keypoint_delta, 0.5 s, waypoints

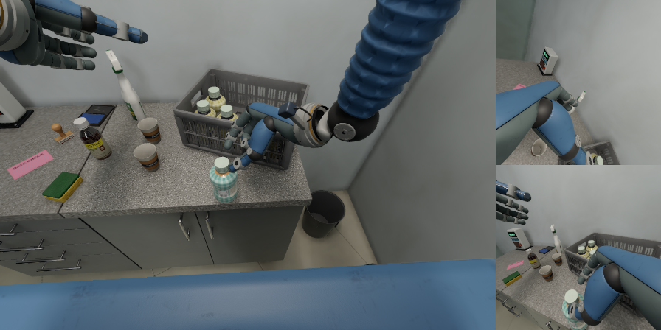R -40 437 411, -63 77 -13, -20 0 98, 34, tips 27 34 197, 27 119 199, 11 70 118, -19 64 106. L -307 193 525, 47 51 72, 88 -23 -41, 154, tips 26 17 196, 37 -167 199, 7 -168 200, -22 -169 194. Camera 621, 0 76 65, 100 0 0

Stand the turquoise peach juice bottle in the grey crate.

R476530495500500497498499506t500496500i500501500m500500502r501500501 L500500501500500499500500499
